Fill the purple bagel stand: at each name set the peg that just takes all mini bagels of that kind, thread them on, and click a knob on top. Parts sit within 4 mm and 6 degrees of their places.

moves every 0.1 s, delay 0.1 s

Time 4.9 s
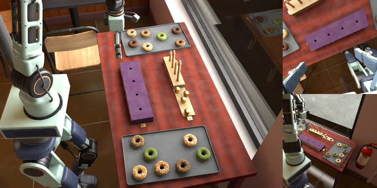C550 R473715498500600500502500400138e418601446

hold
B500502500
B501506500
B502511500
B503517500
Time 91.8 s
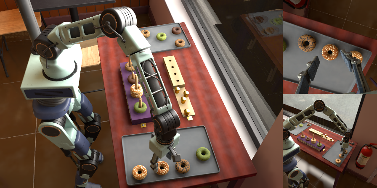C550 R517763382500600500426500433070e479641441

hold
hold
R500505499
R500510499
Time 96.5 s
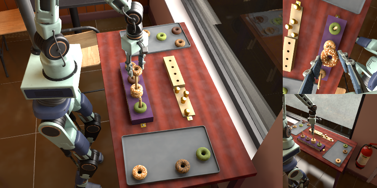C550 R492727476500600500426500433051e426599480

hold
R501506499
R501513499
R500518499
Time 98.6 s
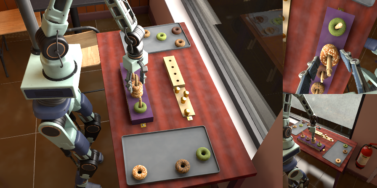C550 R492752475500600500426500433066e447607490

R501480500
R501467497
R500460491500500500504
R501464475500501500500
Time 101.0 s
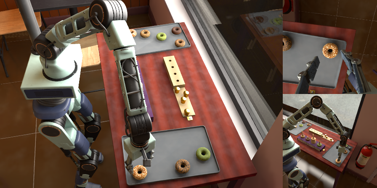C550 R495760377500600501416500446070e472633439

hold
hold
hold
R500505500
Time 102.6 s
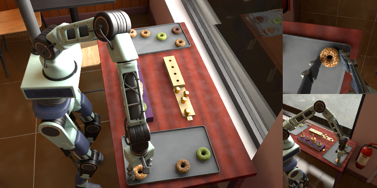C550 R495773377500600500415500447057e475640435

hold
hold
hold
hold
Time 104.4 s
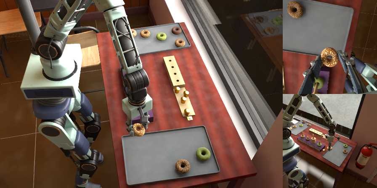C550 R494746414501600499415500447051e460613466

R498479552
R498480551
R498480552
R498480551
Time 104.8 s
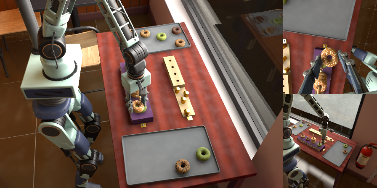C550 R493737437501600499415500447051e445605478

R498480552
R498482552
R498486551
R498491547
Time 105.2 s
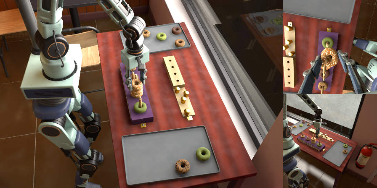C550 R492728459500600499415500447051e430600480

R499497536
R500502522
R500503510
hold
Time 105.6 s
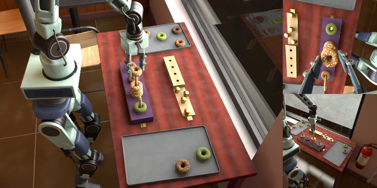C550 R492726475500600500415500447051e425599481

hold
hold
R500506500
R500514500
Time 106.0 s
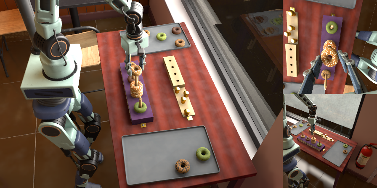C550 R491727476500600500415500447051e426599481

R500520500e515505516
R500523499
R500526499
R500527499
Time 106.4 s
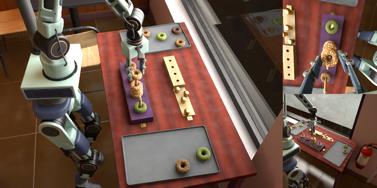C550 R491735476500600500415500447051e432601486

R500523500
R500517500500500500515
R500509499
hold
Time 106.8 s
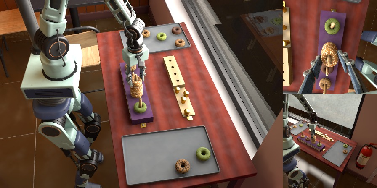C550 R492745476500600500415500447052e441605491

hold
hold
hold
R500491500
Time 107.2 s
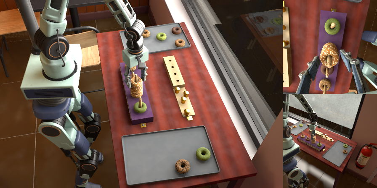C550 R492745475500600500415500447066e442605491

R500480500500500500504
R500467499
R503460495
R512473478
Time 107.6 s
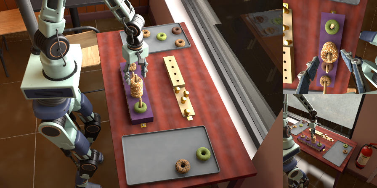C550 R492737475500600500415500447070e434602487

R521492460
R526504452
R525508451
R524511451
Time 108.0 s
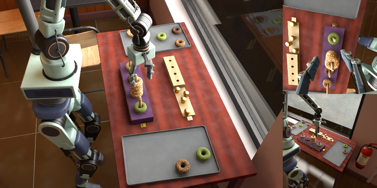C550 R499731461500600501415500447070e438603485

R525513452
R525515452
R524516453
R524517453
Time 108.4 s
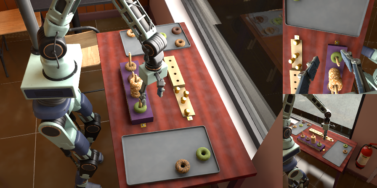C550 R510736440499600501415500447070e456611481

R524517453e534526479
R525517453
R524516454
R524516453
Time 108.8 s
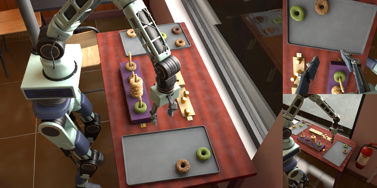C550 R520743419499600500416499446070e472622471

R525517453
R525518453
R524518455
R521520458
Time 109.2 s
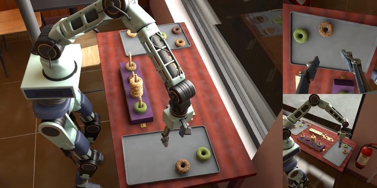C550 R530751399499600500416499446070e482637456

R518523464
R513522477
R507517489
R503509497
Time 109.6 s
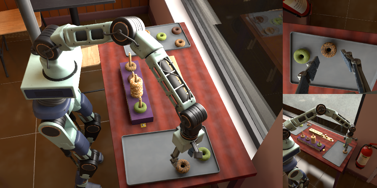C550 R538760383499600501416499446070e487653443

hold
hold
hold
R500505500500500499500
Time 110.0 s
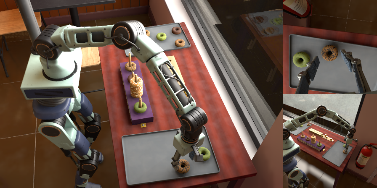C550 R538763383500600500416500447070e487655442

R500511501
R500518501
R500520500
R500517500
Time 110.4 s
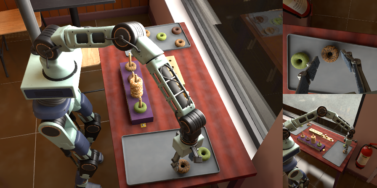C550 R539767383500600500416500446070e488657442

R500512500
R501506500
hold
R500500500
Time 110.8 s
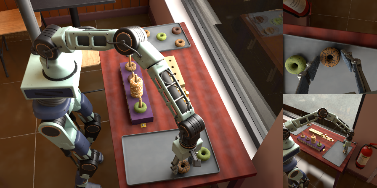C550 R539773383500600500416500446070e489660441

R499500500500500500480
hold
hold
hold
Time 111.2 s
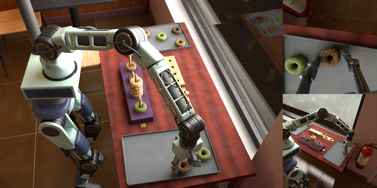C550 R539773383500600500416500446059e488660441

hold
hold
hold
hold
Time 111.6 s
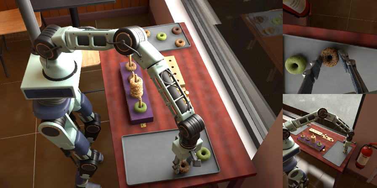C550 R539772383500600500416500446052e488660441

hold
hold
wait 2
R500491500e501497504
R500481501
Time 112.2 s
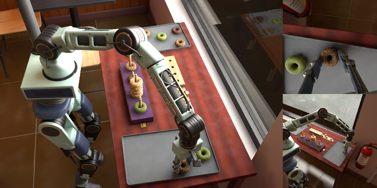C550 R538772383500600500416500447051e488660441

R497469509
R492463520
R486466533
R482475544
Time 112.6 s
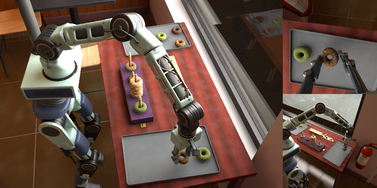C550 R536759389501600500416501446051e487650447

R480480549
R479481550
R480481548
R480482549
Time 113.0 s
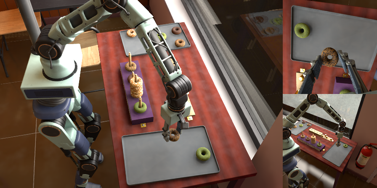C550 R528750410501600499416501447051e479632462

R480482549e477473534
R480481549
R480481549
R480481548
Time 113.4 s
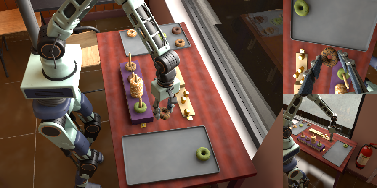C550 R519742431501600500416501446051e468619476

R480482548
R480482549500500501500
R480481549
R480481549
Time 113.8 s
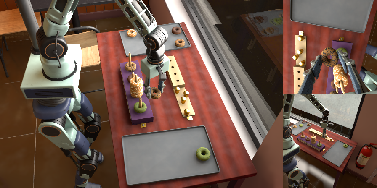C550 R510734452501600499415501447051e453609485

R480483549
R480485550
R480489550
R479495550
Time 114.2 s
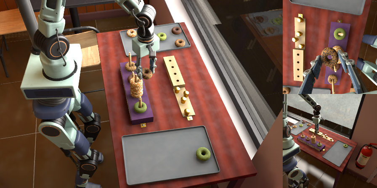C550 R502727474501600499415501447051e436602488

R479501551
R479505551
R479507551
R480507550
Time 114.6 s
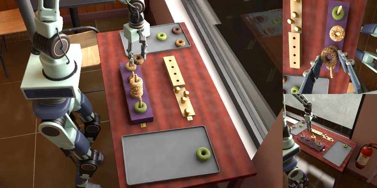C550 R493728497501600499415500447051e427600488

R480508549
R482509544
R486509533e497504516
R492507520
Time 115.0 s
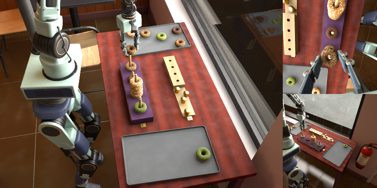C550 R484732517501600499415500447051e425601494

R497504510
hold
hold
hold
